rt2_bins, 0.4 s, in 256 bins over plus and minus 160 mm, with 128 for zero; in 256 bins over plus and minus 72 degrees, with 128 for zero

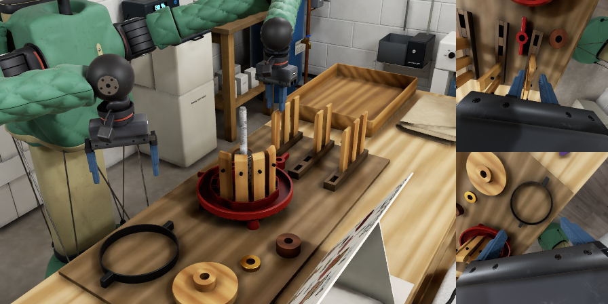R 767 -324 1096, 0 0 -100, -59 -81 0, 110. L 723 236 1040, 0 0 -100, -99 -12 0, 30. Camera 1528 -812 1629, -60 63 -49, 73 68 -3

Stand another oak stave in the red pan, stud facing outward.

0 128 128 128 128 128 128 0 127 129 109 128 128 128 185
